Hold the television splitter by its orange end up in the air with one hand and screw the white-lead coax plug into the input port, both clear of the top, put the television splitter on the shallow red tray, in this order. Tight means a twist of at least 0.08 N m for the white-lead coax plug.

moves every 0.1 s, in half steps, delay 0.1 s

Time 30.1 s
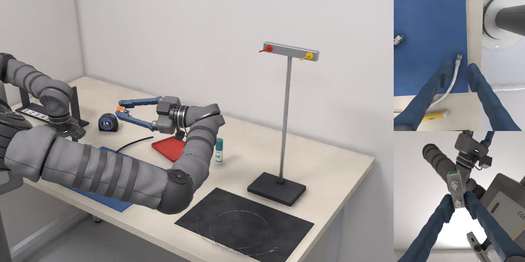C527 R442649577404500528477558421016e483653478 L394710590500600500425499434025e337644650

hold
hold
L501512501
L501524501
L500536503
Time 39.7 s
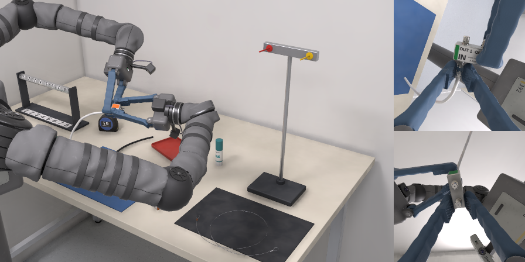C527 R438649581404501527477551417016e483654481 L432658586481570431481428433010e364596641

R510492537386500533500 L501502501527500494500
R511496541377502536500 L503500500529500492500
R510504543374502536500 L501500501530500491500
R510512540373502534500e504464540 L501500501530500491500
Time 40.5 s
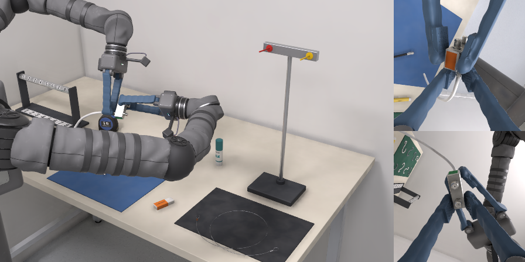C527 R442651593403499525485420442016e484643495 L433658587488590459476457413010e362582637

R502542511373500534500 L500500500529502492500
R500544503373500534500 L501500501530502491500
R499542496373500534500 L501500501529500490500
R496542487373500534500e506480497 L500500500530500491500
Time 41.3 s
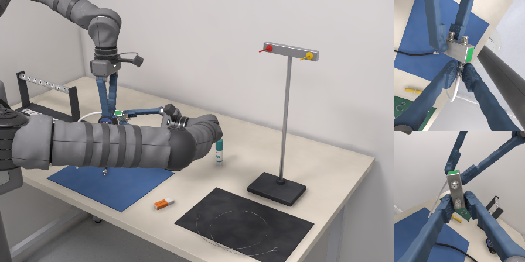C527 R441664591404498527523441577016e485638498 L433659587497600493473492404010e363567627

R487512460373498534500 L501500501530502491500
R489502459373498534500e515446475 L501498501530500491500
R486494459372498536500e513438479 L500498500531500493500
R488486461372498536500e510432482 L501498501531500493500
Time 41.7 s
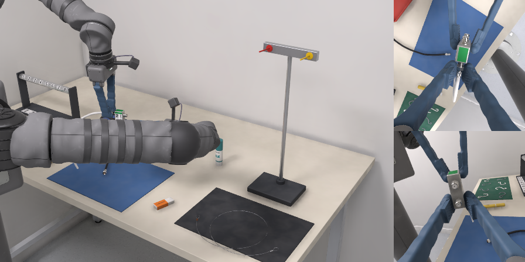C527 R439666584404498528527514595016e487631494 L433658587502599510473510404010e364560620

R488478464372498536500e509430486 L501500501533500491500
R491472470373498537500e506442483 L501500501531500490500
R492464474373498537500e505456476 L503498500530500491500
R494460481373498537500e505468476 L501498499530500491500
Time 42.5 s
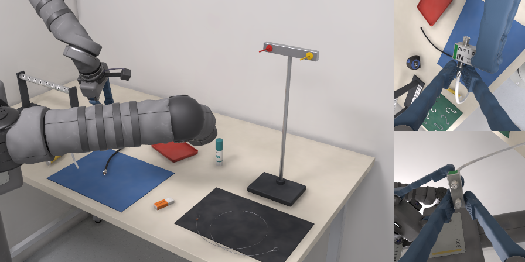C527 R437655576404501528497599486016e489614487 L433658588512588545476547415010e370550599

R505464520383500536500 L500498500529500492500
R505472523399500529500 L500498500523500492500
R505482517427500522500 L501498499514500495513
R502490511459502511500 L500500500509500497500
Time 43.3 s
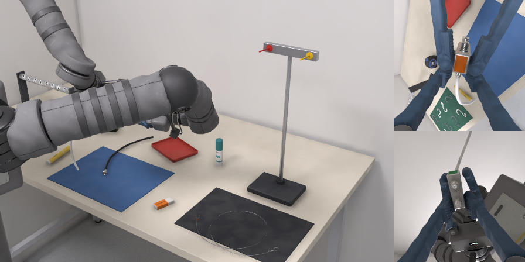C527 R438649580404501528477557421016e486601495 L433658588517578561479563425023e375548583

R496522481583500477500 L499502499471500508500
R495532477614500467500 L497502500463500510500
R496540481634500462500 L499502499457500513500
R496546490641500461500 L499500499453500514500
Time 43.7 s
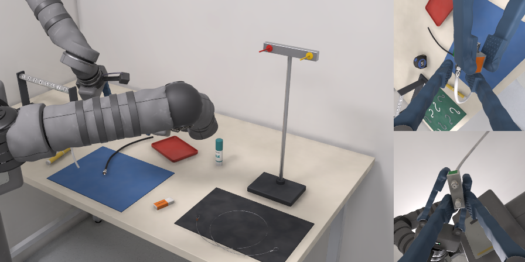C527 R437653578404500528488590458017e488608490 L433658588513587547476549416023e372549593

R500548500643500459500e504586477 L500500497450500514500
R503546509643502459500e499582490 L499500499451500513500
R505542517644502458500e493578501 L499502499451500513500
R509540527646502459500e490578512 L500502500451500513500
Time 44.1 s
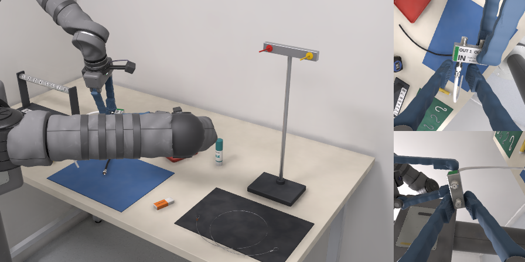C527 R437661578404499528511591540017e489623485 L433658587505598521473522406023e367555611

R510532534646502459500 L501500499451500513500
R511524541646502459500 L500500497453500514500
R511512544646502459500 L500500497453500514500
R514502547644502458500 L500500497451500513500
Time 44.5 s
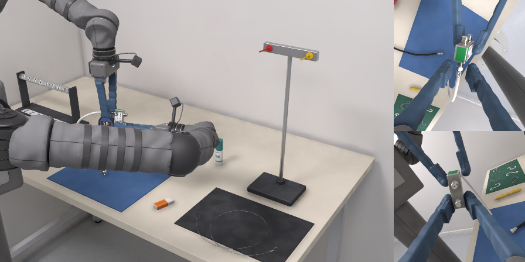C527 R439666583404498527526525593017e487636489 L433658587497600493473493404023e363564624

R513490546644502458500 L499500499450498514500
R511480544646502459500 L499500499450500514500
R510472537646502459500e485522531 L499500499453500514500
R509464530646502459500e489514524 L499500499453500514500
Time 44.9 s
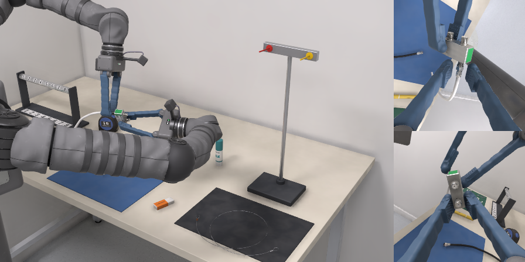C527 R441664591404499526522440577017e484644495 L433658587489593465475463410023e362576634

R506458521646502459500 L500498497453498514500
R504454513646502459500 L500498497451498513500
R501452501644500461500 L500500497451500513500
R497452491644500461500 L499500499451500513500
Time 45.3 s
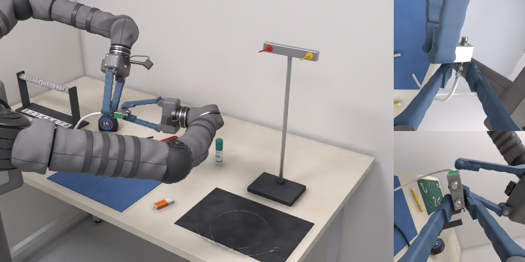C527 R442657595404500527501400503017e482646498 L432658586483579441479438424023e363588639

R496456481644500461500 L500500497451500513500
R494460473646502459500 L500498497453500514500
R490468466646502459500 L499498499453500514500
R489476459646500459500e500526456 L500498497451500515500
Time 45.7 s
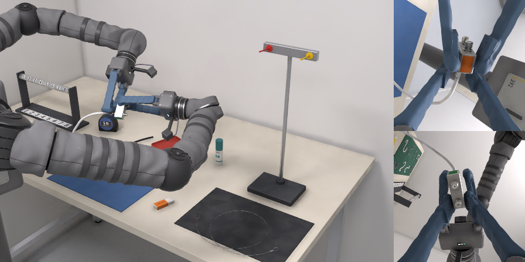C527 R441650592404500527480435427017e482649494 L432658586478557421485418445023e365600641

R487486454646500459500 L500498500450500514500
R487498454644500458500 L500498500450500514500
R487506457633500463500 L500498500456500511500
R490510466611500470500 L500500497463500510500
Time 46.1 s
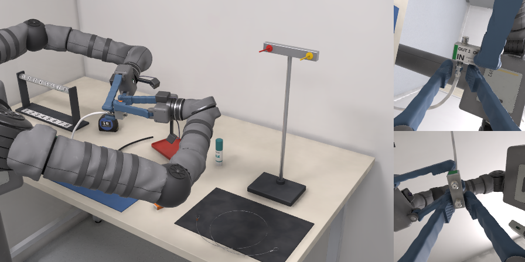C527 R439648584404501528473518405017e482655486 L432657586474531408492405470023e369613641

R494510476580498477500 L501500499474500508500
R496506487546498487500
L500498500494500503500
hold
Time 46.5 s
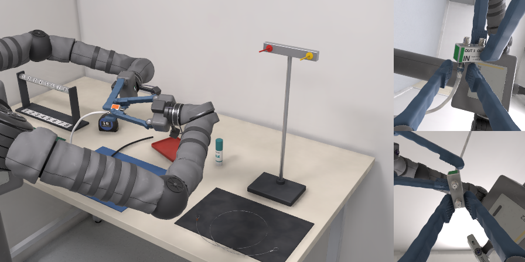C527 R438649580404500528478560423016e480659482 L432657586473516405496401484023e371621640

hold
hold
hold
L497500500
L496500501500500500477
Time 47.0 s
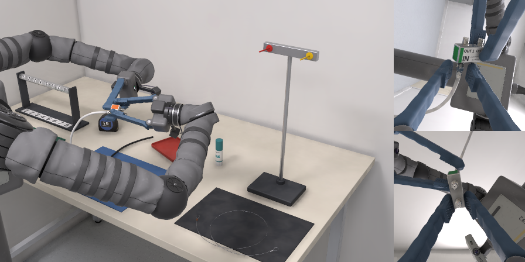C527 R438649580404500527478561423016e480660482 L432657586473516405496401485023e371622640

Le499492501
hold
hold
hold
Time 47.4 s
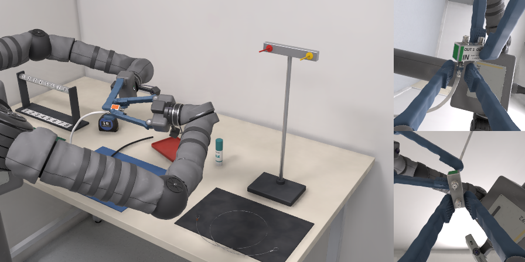C527 R438649580404500527478561423016e480660482 L432657586473516405496401485010e371621640

hold
R500500500497500500500 L500500500501500499500
R503496506476500506500 L500502500509500497500
R505490514447500514500 L500502500517500495500
R508488526416500524500 L500502500529500492500
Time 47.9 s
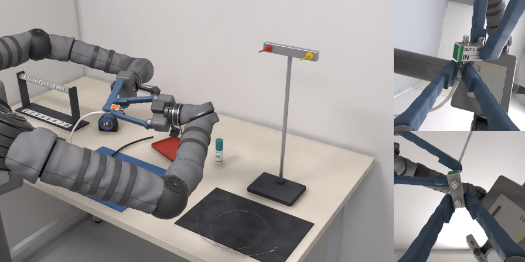C527 R438649580404500527478558421016e480659482 L432657586473517405496401484010e370620640

R510488534393500529500 L500502500536500488500
R510494540380502533500 L500500500540500487500
R511502541376502534500e510460537 L501500501541500489500
R511510541373502534500 L500500500541500489500
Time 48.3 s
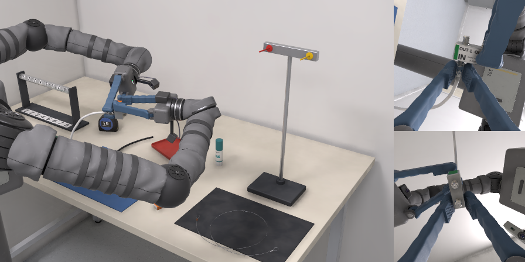C527 R439647585404500526474502404016e481655488 L432658586475536410490407465010e368612641

R512518539373502534500 L501502501541500489500
R510526534373502534500 L500502503541500489500
R508532529373502534500 L501500501541500489500
R506538521373502534500 L500500500541500489500e488432490
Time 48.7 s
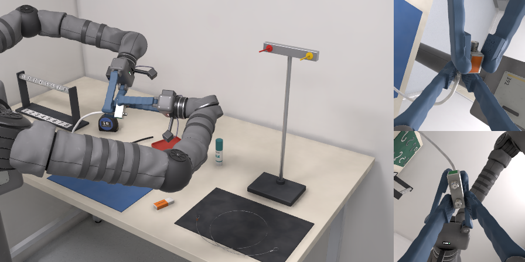C527 R441650592404499526481431430016e482649494 L432658586478559422484419443010e365601642

R505540514372502533500 L500500500540500487500e488432487
R503544506372502533500 L500500500540500487500
R499544499372500533500 L501500501540500487500
R496542490373500534500 L500500503541502489500
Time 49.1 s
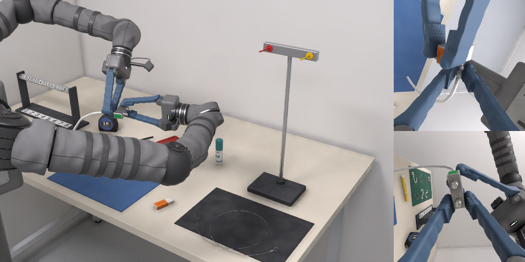C527 R442656595404499527500400497016e482647497 L432658586483578439479437425010e363589640

R495540483373500534500e507482493 L500500503541502489500
R492534474373500534500e512478483 L501500501541502489500
R493530469373500534500e513474479 L501500501541500489500
R490522463373498534500e515472475 L501498501541500489500
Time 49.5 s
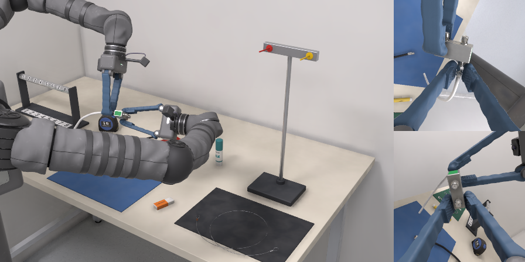C527 R441663592404499528520427566016e483645496 L432658587488591460475459412010e362579635

R490514460373498534500e515466472 L501498501541500489500
R489506459373500534500e516460471 L500498503543500487500
R489498459373500534500e518454469 L500498503543500487500
R489490459372500536500e515448472 L499498501543502487500
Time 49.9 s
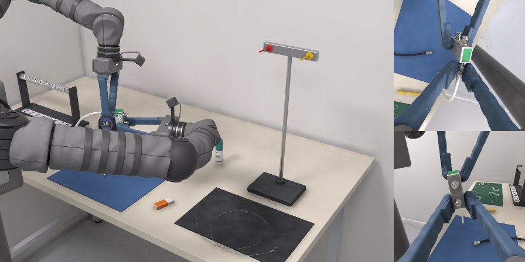C527 R440666586404499528528496596016e486640490 L432658587495599484474483405010e362569629

R488482461373500537500e513444476 L501498501541500489500
R491474467373500537500e512438481 L501498501541500489500
R492468471373500537500e510434488 L501498501541500489500
R495462480373500537500e507430496 L501498501543500487500
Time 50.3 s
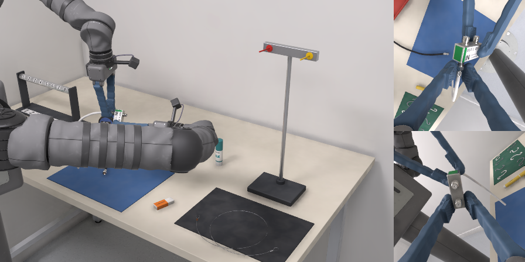C527 R438664579404500528521568570016e489630485 L432658587502600508473509404010e364559619

R498460486373502537500e504426504 L501500501543500487500
R500458494371502538500e500426514 L501498501541500489500
R500456503371502538500e495424524 L499498501541500489500
R502458511373502537500e492428535 L499498501541500489500
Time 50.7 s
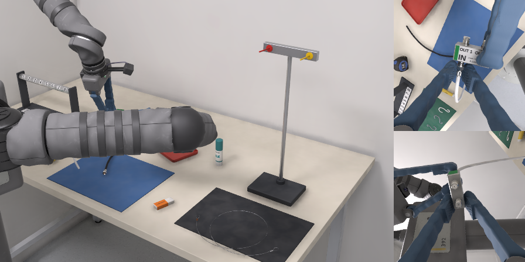C527 R437657576404501528502600504016e490617485 L433658588510594533474534410010e368551604

R506462519377502536500e486430543 L499498501541500489500
R506470521391502531500e484442545 L500498500536500491500
R506478521413502524500e486456541 L500498500529500492513e525498436
R505488514446502515500e491474525 Le515502467
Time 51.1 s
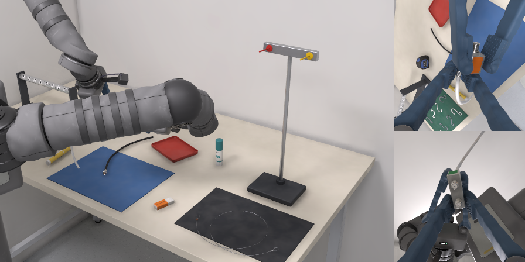C527 R437650579404501527483575436017e488605492 L433658588515582555478557421010e373547588

Re495488513 L499500499507500499500
L499500499
R500500500506502500500 L500500500499500501500
R496506493534500493500 L500500500490500504500
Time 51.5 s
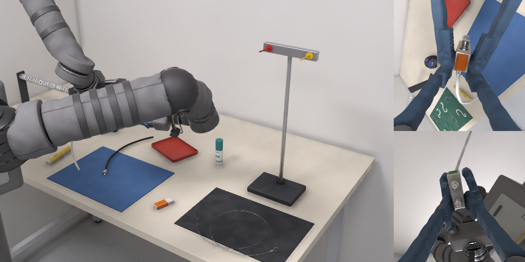C527 R438649580404501527478557421016e487602495 L433658588517578561479563425023e375547583

R495516486568500482500 L500500500479500506500
R494528479603500472500 L499502499466500510500
R495538480626500464500 L501502499459500511500
R496544484639500461500 L499502499454500513500
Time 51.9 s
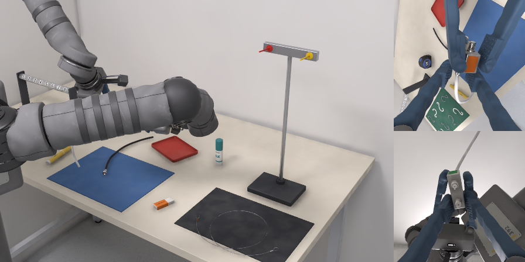C527 R437651579404500528484581443017e488607490 L433658588514584552477554419023e373548591

R500548494643500459500e505584476 L499502499454500513500
R503548506644500458500e500582489 L499502499453500514500
R504546516644500458500e494580500 L500500497453500514500
R506540524644502458500e491578508 L500500497451500513500
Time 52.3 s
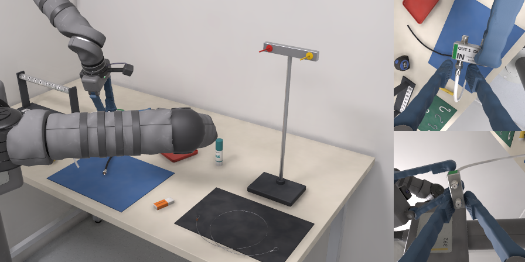C527 R437659577404500528506597522017e490622485 L432658588507596528474529408023e367553608

R507534531644502461500 L499500499451500513500
R512524539646502459500 L499500499451500513500
R513516543644502458500 L500502500454500513500
R513506546644502458500 L501502499454500513500
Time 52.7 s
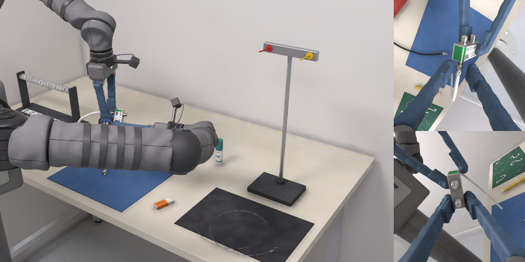C527 R438665582404499527524544587017e488635488 L432658587500600500472500404023e363562623

R513496546644502458500 L500500497454500513500
R511484544646500459500 L500500497453498514500
R510476540646500459500e485524536 L499500499453498514500
R509468533646502459500 L500498497453500514500
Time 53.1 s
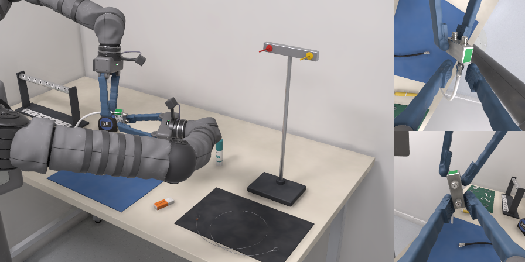C527 R441665590404499527525457587016e484643494 L432658587492596474474473408023e362573632

R508460526646502459500 L499498499453500514500
R504454516646502459500 L500500497451500513500
R504452507644502458500 L499500499453500511500
R499452496643500459500 L499500499454500513500
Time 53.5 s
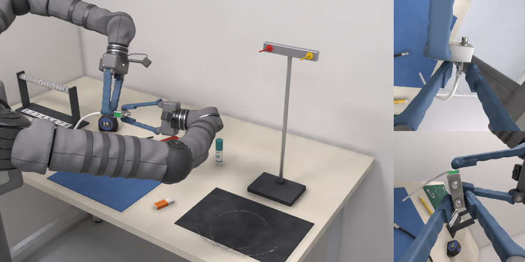C527 R442659594404500527507403522017e482646497 L432658587485584448477446419023e363585638

R498456486644500461500 L499498499453500514500
R494458476644500461500 L500498497453500514500
R493466469646500459500e500520465 L500498497453500514500
R488472461646500459500 L500498497453500514500
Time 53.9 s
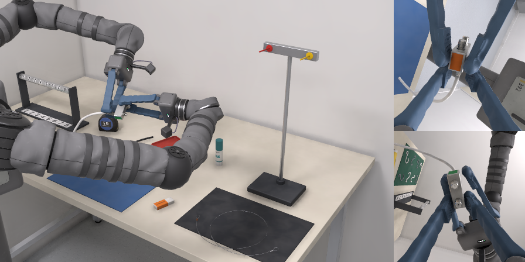C527 R441651593404500527484421442016e482649495 L432658586479565427482424437023e365597641

R487482457646500459500 L500500497453500514500
R487494454646500459500 L500500500454500513500
R487502454641500461500 L499498499454498513500
R490508460621500466500 L500498500461498512500
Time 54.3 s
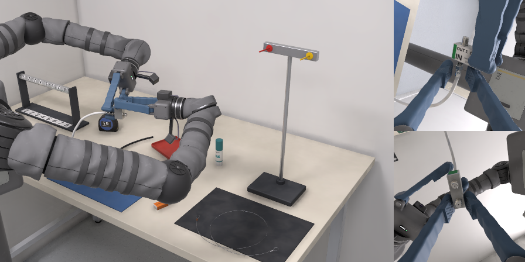C527 R439647586404500528472498404016e481654487 L432658586475541413489409460023e368609641

R492510471593500473500 L499500499470500509500
R495508483556498483500 L501498499480500505500
R497504491527498491500
R499502499
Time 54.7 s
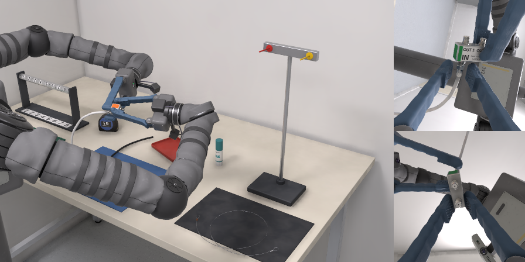C527 R438649580404500528477557421016e480660482 L432657586473522406494403478023e370618640

hold
hold
hold
L500502500500500500477
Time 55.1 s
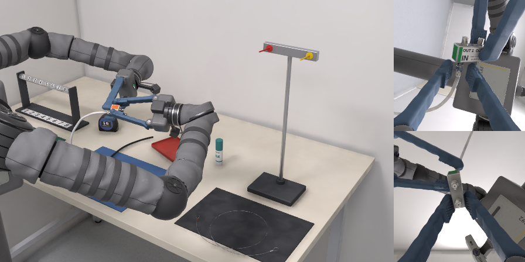C527 R438649580404500527478560423016e479660482 L432657586474520406495402480023e370619640

hold
hold
hold
hold
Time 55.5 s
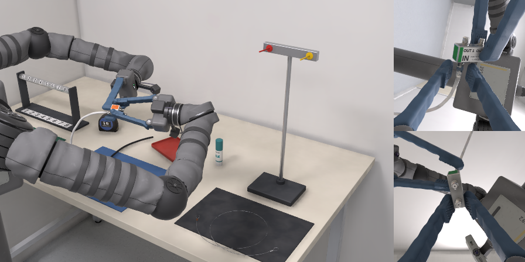C527 R438649580404500527478560423016e479660482 L432657586474520406495402480020e370619640

hold
R501498501494500503500 L500500500503500500500
R503494509471500508500 L500500500511500498500
R505490517441500517500 L499500501520500495500e493462504
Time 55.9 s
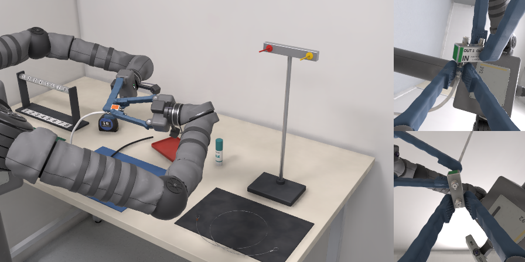C527 R438649580404500527478560423016e479660482 L432657586474521406495402480010e370619640

R508486529411500525500 L499502501529500492500e489446505
R510490534390500532500 L499502501536500491500
R513496540379502534500 L500502500540500490500
R511504541374502533500e512460539 L501502501541500489500
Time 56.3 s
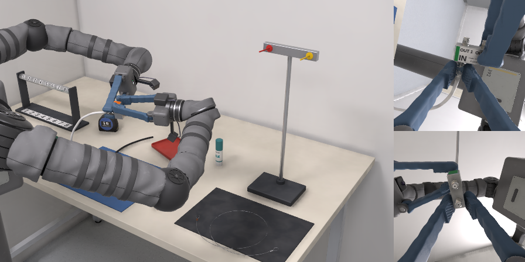C527 R439647584404500526474518405016e481656486 L432658586475535410491406466010e368612641

R513512540373502534500e509462538 L501502501541500489500
R512520539373502534500e506466538 L500502503540500487500
R509526533373502534500 L499500501540500487500
R508532526373500534500 L500500500540500487500
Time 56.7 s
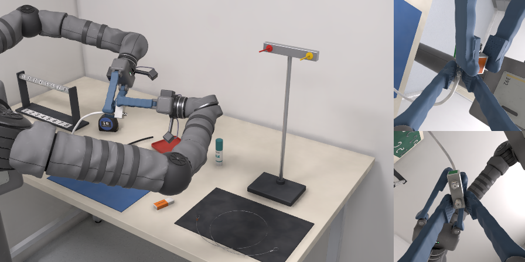C527 R441649591403499526479444420016e482650493 L432658586478558422485418444010e366601641

R506538519373500534500 L500500500540502490500
R505542511373500534500 L501500501540502490500
R501544504372500533500 L501500501540502490500
R500544497372498533500 L500500503540500487500
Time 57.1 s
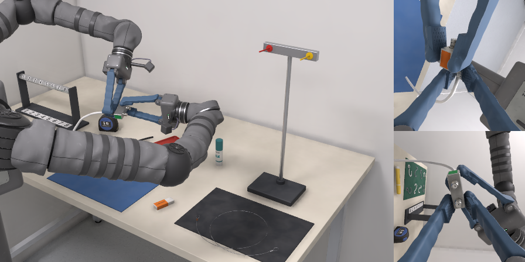C527 R442655595404498526497402481016e482648497 L432658586482576438480435426010e364590639

R498542489372498533500 L500500503540500487500
R494538481373498534500e510482490 L500500503540500487500
R492534471373500534500e512478481 L500500500540502490500
R491528467373498534500e515474475 L500498500540502490500
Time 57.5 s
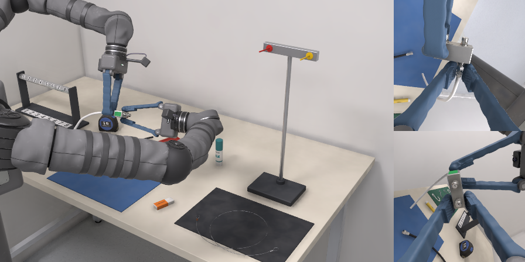C527 R441662593404498527516417554016e483646497 L433659587488590458476457413010e362580636

R490520463373498534500e516470471 L501498501541500489500
R490512460372498536500e516466471 L500498503541500489500
R489504459372498536500e518460467 L500498503541500489500
R490496457372500536500e518454467 L501498501541502489500
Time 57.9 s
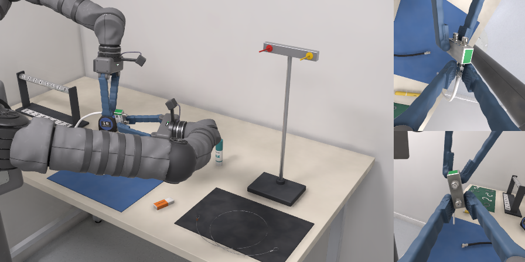C527 R440666588404498527527481594016e485642492 L433659587494598481474480406010e362570630

R489488459373500537500e516446471 L501498501541502489500
R491480462374500536500 L501498501541502489500
R491472467373498537500 L501498501541500489500
R494466473373498537500 L500500503541500489500e518446420
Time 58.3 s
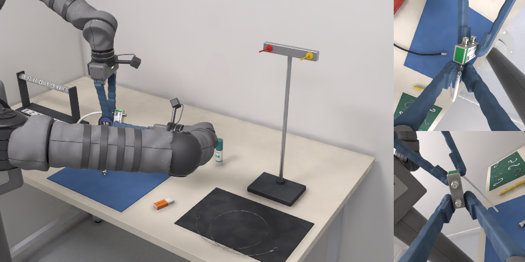C527 R438665581404499529523556580016e488633486 L433658587501600505473505404010e364561620

R495462480373500537500 L500500503541500489500
R496458487373500537500 L499498501541500489500
R499456496373500537500 L499498501541500489500
R501456504374500538500e496424528 L499498501541500489500
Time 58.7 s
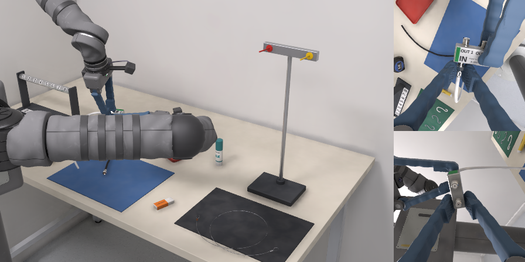C527 R437659577404501529506598518016e490621484 L433658588508595529474530408010e368552606

R507460513373502537500 L501500501541500489500
R508464520379502537500 L501500501539500488500
R508472520394502531500 L500498500533500491500e526494426
R506480519420502523500 L500498500524500494513e520500451
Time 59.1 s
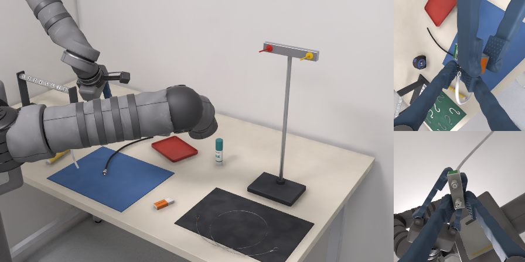C527 R437651578404501528486583447017e488608489 L433658588514584552477554419010e372548590

R504488513453502514500 Le513502476
hold
L499500499
R499502499509500497500 L499500499497500500500
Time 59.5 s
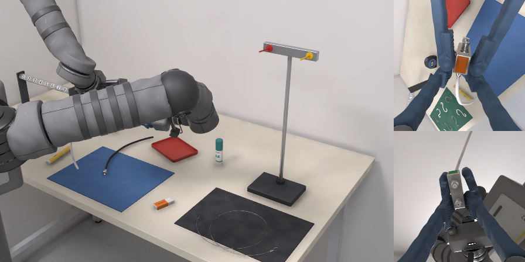C527 R438649580404501528478557421016e487602494 L433658588517578561479563425023e375548583

R496510490540500490500 L499502499487500504500
R495520483574500480500 L500502500477500508500
R494530479610500471500 L500502500466500510500
R495538480630500463500 L500500500459500511500
